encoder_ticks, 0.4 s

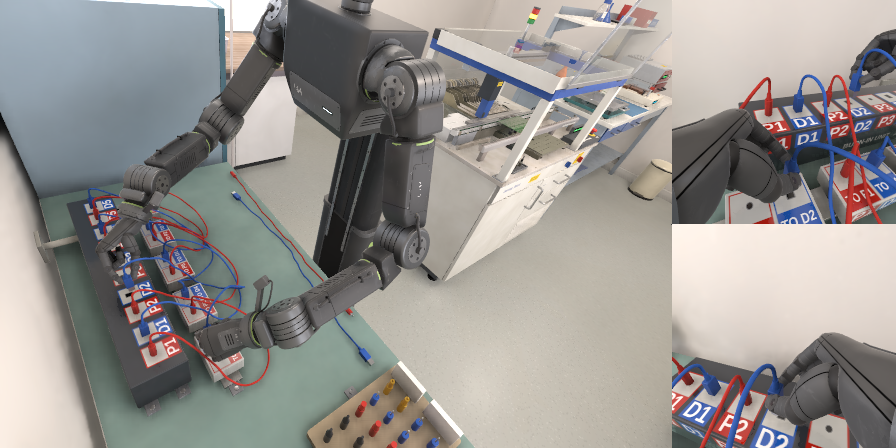R joints 28 10 -43 75 32 -37 48, 572 52 139, 0 68 -73, 100 0 0, 3, tips 14 29 104, 13 51 105, 6 38 53, -8 36 47, -18 35 42. L joints -2 22 1 88 68 -52 -5, 477 215 90, 0 -68 -73, -100 1 0, 4, tips 12 -28 104, 13 -50 105, 6 -38 52, -9 -36 47, -18 -35 43. Torso joints 934. Base. Camera 611 612 743, -56 -53 -64, -77 61 18
2366,2161,1561,2905,2417,1632,2598,3,14,29,104,13,51,105,6,38,53,-8,36,47,-18,35,42,2025,2296,2059,3047,2821,1459,1988,4,12,-28,104,13,-50,105,6,-38,52,-9,-36,47,-18,-35,43,934,0,0,2048

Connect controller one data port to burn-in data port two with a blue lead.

2368,2158,1559,2884,2427,1647,2590,0,14,43,99,16,35,99,6,38,53,-9,36,47,-18,36,42,2029,2290,2057,3028,2824,1469,1971,0,13,-35,102,15,-40,103,6,-38,53,-9,-36,47,-18,-34,44,934,0,0,2048
